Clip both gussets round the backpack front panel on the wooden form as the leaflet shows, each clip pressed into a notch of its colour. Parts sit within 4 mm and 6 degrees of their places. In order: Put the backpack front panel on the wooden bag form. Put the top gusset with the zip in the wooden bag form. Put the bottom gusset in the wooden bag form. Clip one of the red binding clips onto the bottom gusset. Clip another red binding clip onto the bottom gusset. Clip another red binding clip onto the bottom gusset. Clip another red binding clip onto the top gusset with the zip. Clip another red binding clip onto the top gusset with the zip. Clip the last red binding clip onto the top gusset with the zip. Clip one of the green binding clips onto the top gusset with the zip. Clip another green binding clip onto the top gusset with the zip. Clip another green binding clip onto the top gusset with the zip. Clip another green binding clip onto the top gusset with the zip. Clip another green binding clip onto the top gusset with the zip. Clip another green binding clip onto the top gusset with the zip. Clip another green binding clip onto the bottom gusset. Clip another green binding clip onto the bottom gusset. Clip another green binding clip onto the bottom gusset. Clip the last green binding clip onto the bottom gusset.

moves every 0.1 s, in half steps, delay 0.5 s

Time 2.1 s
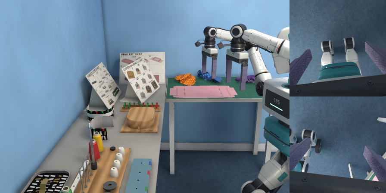C520 R597629686500600500479500598128e665584706 L609616590500600500479500598128e665576549

hold
R500496500 L500496500
R500488500e500488500 L500488500e500488500
R500476500e500474500 L500478500e501474498
R500466500e500464500 L500466500e501464498
R500456500e500460500 L500456500e499462502
R500448500e497456496 L500448500e497462505
R500454500e499458497 L500454500e498462504
R500462500e500460500 L500462500e500462500
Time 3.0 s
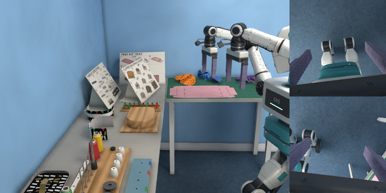C520 R597626686500600500479500598128e665583706 L609614590500600500479500598128e665575549

R500462500e500462500 L500462500e500462500
R500462500e500462500 L500462500e500462500
R500462500e500462500 L500462500e500462500
R500464500e500462500 L500462500e501460498
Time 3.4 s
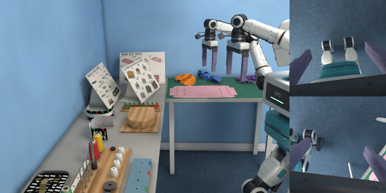C520 R597616686500600500479500598128e665574706 L609604590500600500479500598128e665567549

R500462500e500460500 L500462500e500460500
R500460500e500460500 L500460500e500460500
R500460500e500460500 L500460500e500460500
R500462500e499462502 L500462500e501460498
